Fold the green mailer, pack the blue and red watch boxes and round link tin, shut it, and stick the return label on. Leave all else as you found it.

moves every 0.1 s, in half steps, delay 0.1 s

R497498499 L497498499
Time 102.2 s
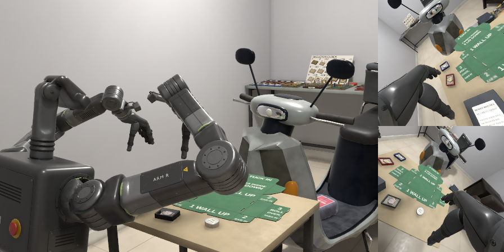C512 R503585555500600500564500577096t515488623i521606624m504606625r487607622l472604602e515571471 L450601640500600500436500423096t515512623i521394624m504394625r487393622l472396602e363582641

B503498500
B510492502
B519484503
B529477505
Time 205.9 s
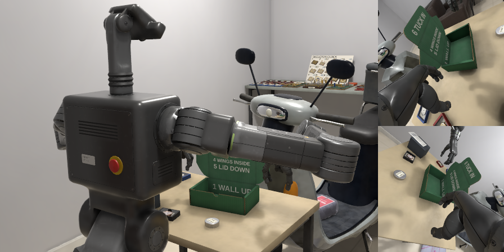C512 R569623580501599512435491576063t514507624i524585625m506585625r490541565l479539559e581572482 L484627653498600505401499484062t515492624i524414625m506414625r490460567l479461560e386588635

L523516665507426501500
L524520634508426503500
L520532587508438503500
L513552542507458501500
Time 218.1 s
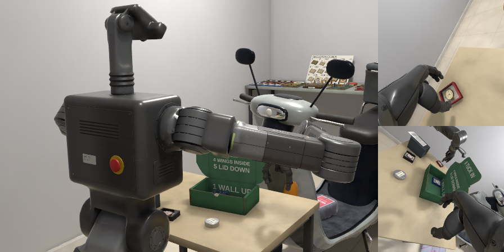C512 R569623580501599512436491576063t514507624i524585625m506585625r490541566l479539559e581571481 L468639671490599496537500407062t515492624i524415625m507414625r490460566l479461560e406602631

hold
hold
L499526498t500502500i499497500m499497500
L499552498t500505500i499495500m499495500
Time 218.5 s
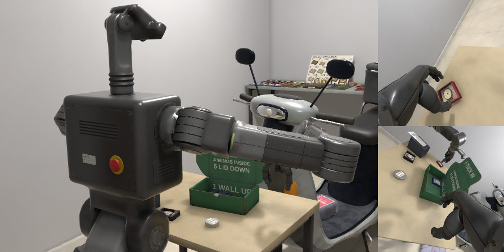C512 R569623580501599512436491576063t514507624i524585625m506585625r490541566l479539559e581571481 L468641671490599496537500407063t515492624i524414625m507414625r490460566l479461560e406603631

L497552497i500495500
L497534499m500497500
L500518500
hold
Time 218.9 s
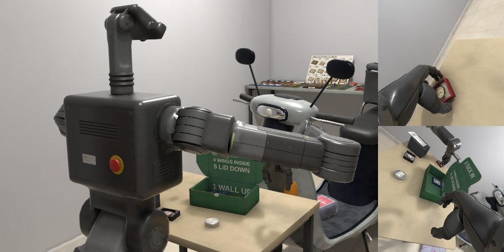C512 R569623580501599512436491576063t514507624i524585625m506585625r490541566l479539559e581571481 L468650671490599496537500407072t515497624i524409625m506409625r490460566l479461560e406606629

hold
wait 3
L497496497
hold
hold
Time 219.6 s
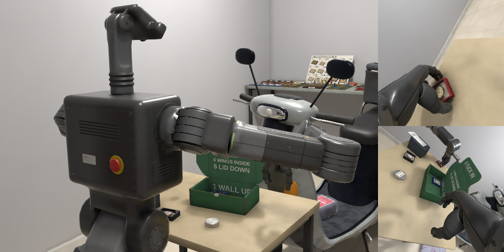C512 R569623580501599512436491576063t514507624i524585625m506585625r490541566l479539559e581571481 L468650671490599496537500407073t515497624i524409625m506409625r490460566l479461560e406606629

hold
Lt500494500i500505500m500505500
hold
Li500505500m500505500
Lt500495500i500505500m500505500
Lt499495500i500505500m500505500
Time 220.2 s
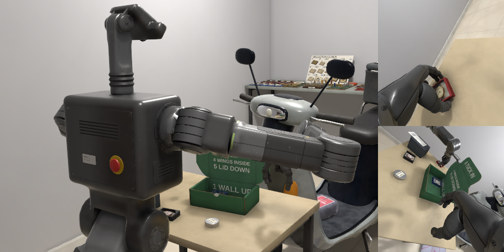C512 R569623580501599512436491576063t514507624i524585625m506585625r490541566l479539559e581571481 L468650671490599496537500407062t516492624i524414625m506414625r490460566l479461560e406606629

Li500505500m500505500
Lt500496500i500505500m500505500
Lt500501500i500505500m500505500
Lt500498500i500501500m500501500
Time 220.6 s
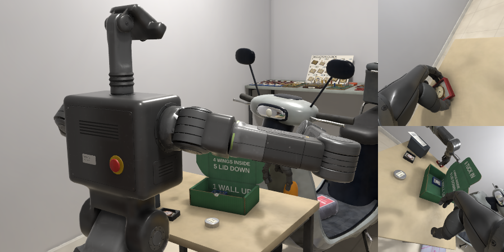C512 R569623580501599512436491576063t514507624i524585625m506585625r490541566l479539559e581571481 L468650671490599496537500407053t515488624i524420625m506420626r490460566l479461560e406606629

Lt500492500i499502500m500502499r500500499l500500499
Lt501485499i499503500m500503499r500500497l500500497
Li499505500m500505499l501500497
L497494499t501486498i500507499m500507498r500500497
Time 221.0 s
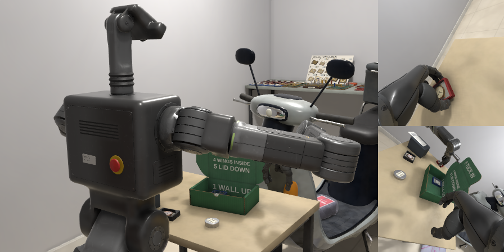C512 R569623580501599512436491576063t514507624i524585625m506585625r490541566l479539559e581571481 L468650671490599496537500407052t515487625i523420626m506420625r490460564l478461558e406606629

L497488499i500508499m500508498r500500497l501499498
L498470501l501500498
L498448501m500507499r500500497l500500498e499480516
L498422501r500500497l500500498e501470522
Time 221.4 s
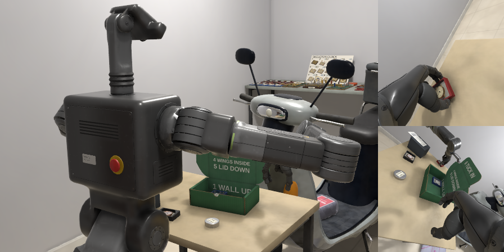C512 R569623580501599512436491576063t514507624i524585625m506585625r490541566l479539559e581571481 L468646671490599496537500407051t515487624i524420625m506420625r490460561l479460555e406604630

L497400499e502450532
L499404498r500499497l500499498e496424544
L497444499e494440534
hold
